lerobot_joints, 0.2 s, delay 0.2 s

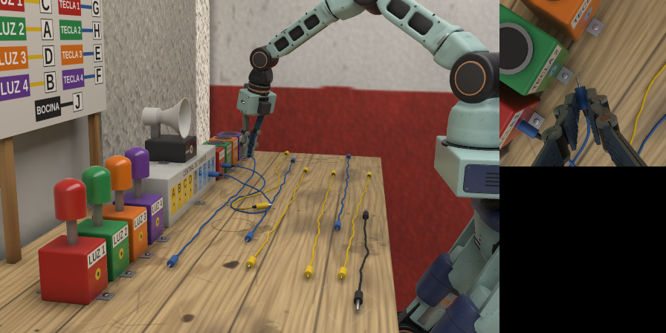R joints 45 53 20 74 -27 43 30, 592 -377 873, 18 -17 -97, -72 -70 -1, 12. Torso joints 349. Base. Camera 353 1323 1205, 13 -97 -22, -99 -14 1
{"j1.pos": 44.6, "j2.pos": 53.3, "j3.pos": 20.2, "j4.pos": 74.0, "j5.pos": -27.5, "j6.pos": 42.8, "j7.pos": 30.0, "grip.pos": 9, "t1.pos": 349.0, "forward.pos": 0.0, "left.pos": 0.0, "turn_left.pos": 0.0}

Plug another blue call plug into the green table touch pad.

{"j1.pos": 52.8, "j2.pos": 54.1, "j3.pos": 29.5, "j4.pos": 74.6, "j5.pos": -29.9, "j6.pos": 43.9, "j7.pos": 10.2, "grip.pos": 0, "t1.pos": 349.2, "forward.pos": 0.2, "left.pos": 0.0, "turn_left.pos": 0.0}
